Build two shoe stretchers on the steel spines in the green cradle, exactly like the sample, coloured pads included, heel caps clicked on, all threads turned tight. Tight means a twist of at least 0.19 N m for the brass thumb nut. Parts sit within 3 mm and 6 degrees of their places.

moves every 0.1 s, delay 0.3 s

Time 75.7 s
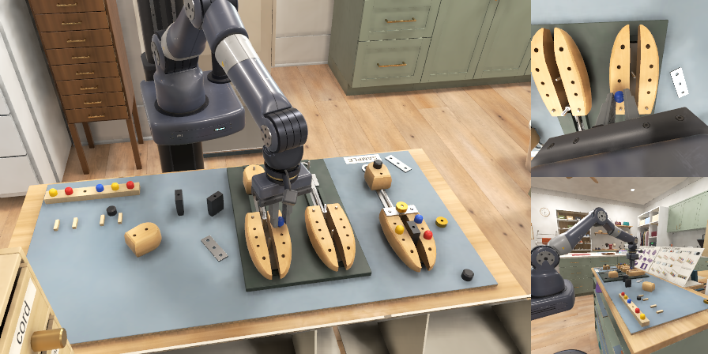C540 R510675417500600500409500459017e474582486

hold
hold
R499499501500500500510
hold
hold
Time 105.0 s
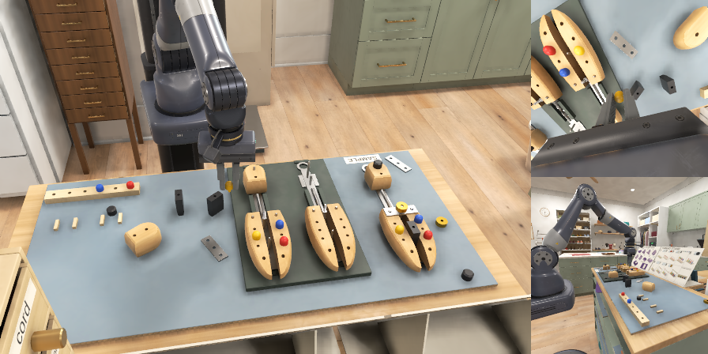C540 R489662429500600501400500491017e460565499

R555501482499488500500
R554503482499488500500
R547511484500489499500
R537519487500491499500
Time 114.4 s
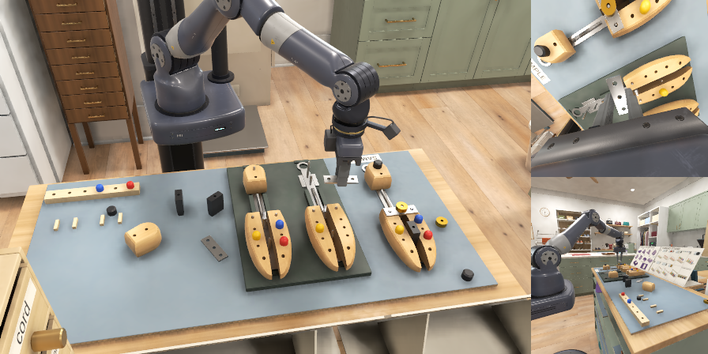C540 R540664435500600501505501400024e487581496

R497509499
hold
hold
hold
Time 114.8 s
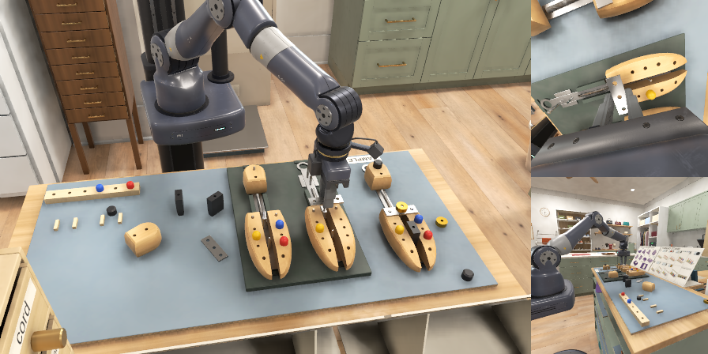C540 R535671430500600501515501401024e485584493

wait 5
R499500500
R499502501
R499504501
R498506501
R498510501
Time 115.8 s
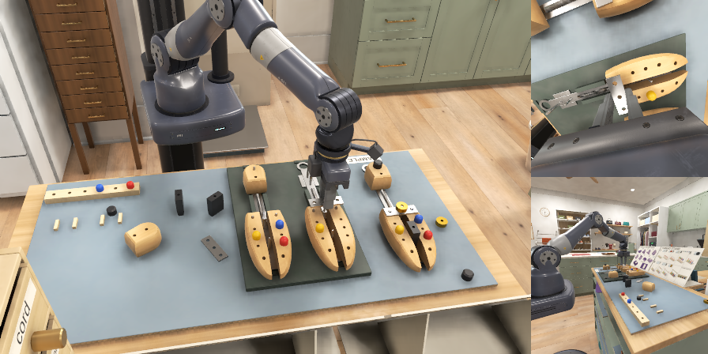C540 R535672430500600500515500401024e486584493

R499512501
R499508501500500500500
hold
hold
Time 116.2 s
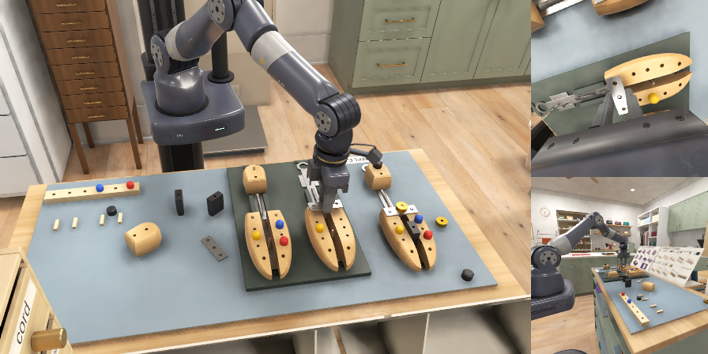C540 R535675430500600500515500401024e486585492

hold
R499500500500500500510
R499500500500500500508
hold
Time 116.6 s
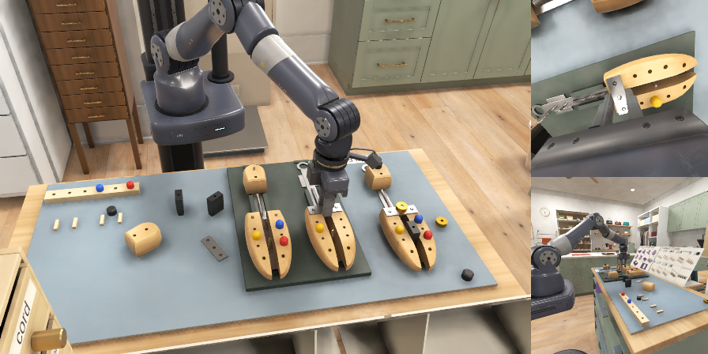C540 R535677430500600500515501401024e486586492

hold
hold
hold
R499490501
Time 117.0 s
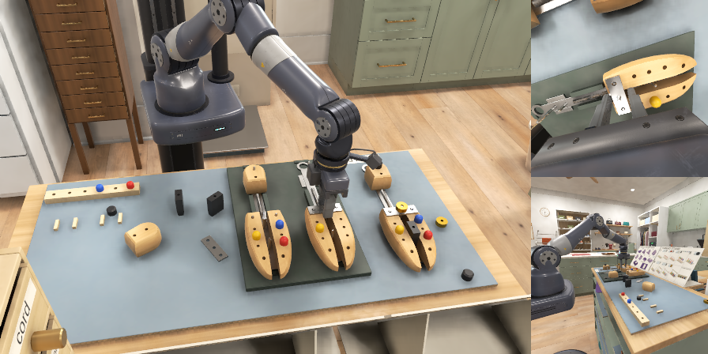C540 R535677430500600501515501401032e487586492

R498479501
R493471499500503500500
R484470496500507500503
R470475492500515500500
R456481488500522500503
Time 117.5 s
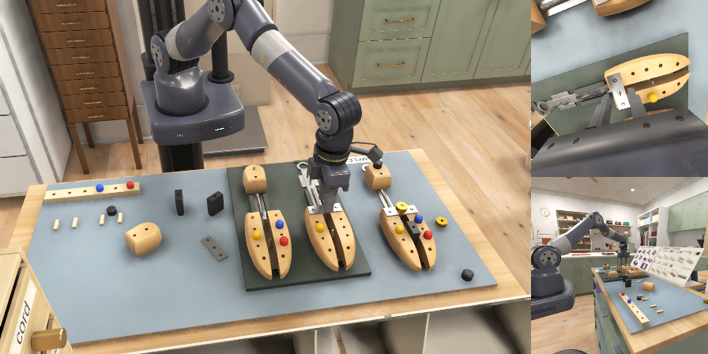C540 R535672430500600501515501401032e486584492

R445490484500527500500
R440498483500530500500
R437505483500532500500
R439509483500531500504
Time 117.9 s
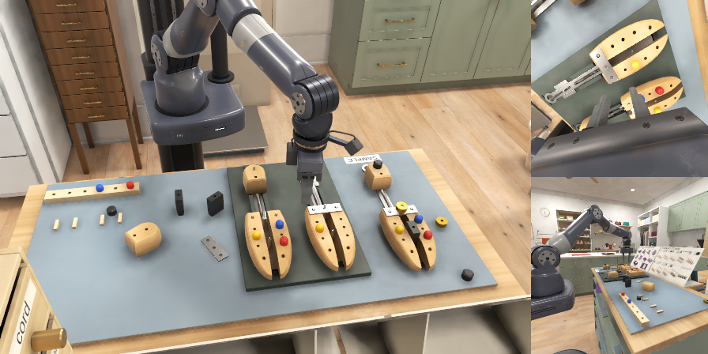C540 R521662425500600501489501401038e478578493

R441516483500530500500
R445522484500528500500
R453529487500524501500
R463532490500518501500
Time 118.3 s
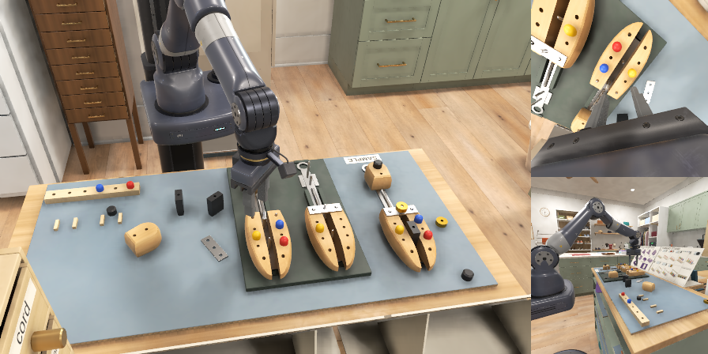C540 R491666417500600501441501420042e463573489

R477529494499511500500
R490520498499505500500
R497510500
hold
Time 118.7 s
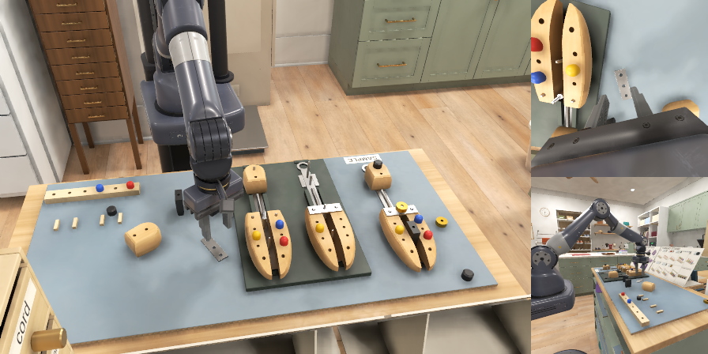C540 R476678412500600501421501438042e457577484

R500500501
hold
hold
hold
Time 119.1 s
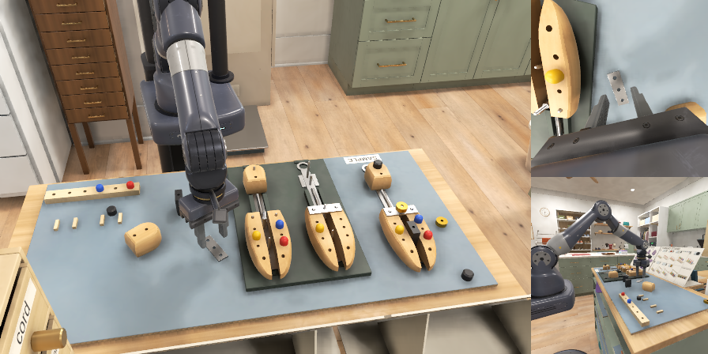C540 R474682412500600501420500441042e457579482

hold
hold
hold
R500499501
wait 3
R499506501
R499513501
R500517501
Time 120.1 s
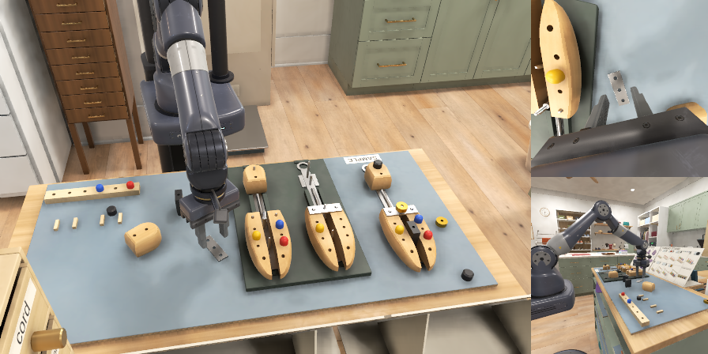C540 R475682412500600501420500440042e457579482

R500515501
R499509501
R499502501
hold
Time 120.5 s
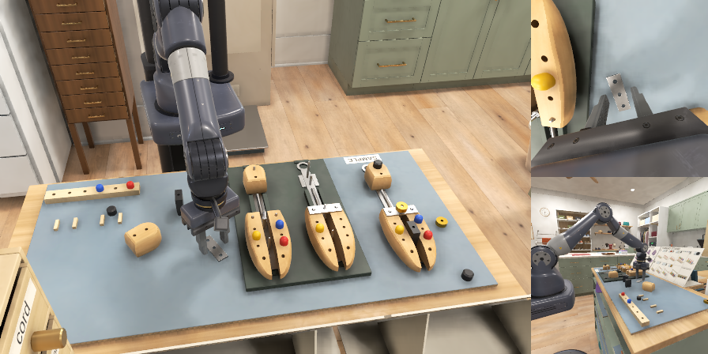C540 R475688412500600501420500440042e457581481

R500499501500500500476
hold
R499499501
hold
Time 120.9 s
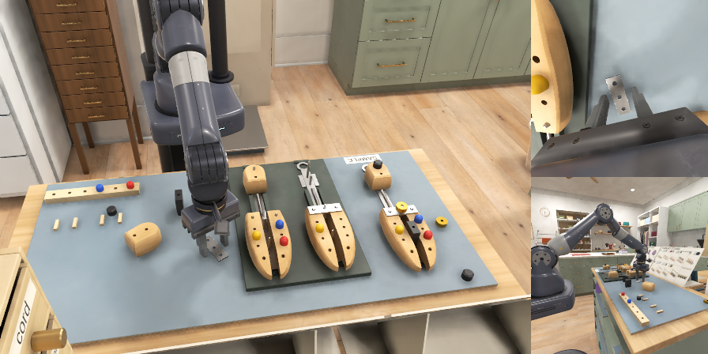C540 R475690412500600501420500440038e458582480

hold
hold
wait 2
R500489501
R501477502500498500500
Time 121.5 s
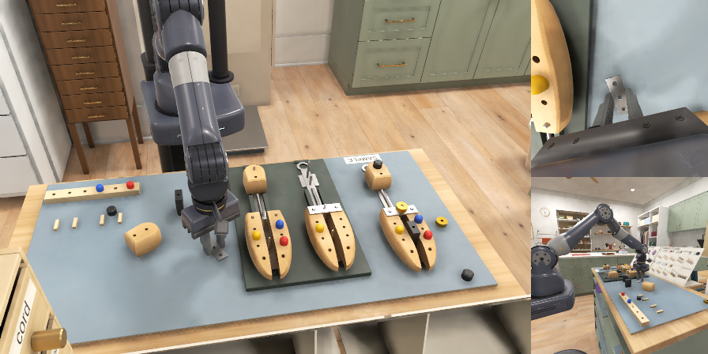C540 R475690412500600501420500440024e457582480

R506464504500492500500
R513457507500485500500
R523456511500474500500
R530462515500464500500
R538472518500456500500
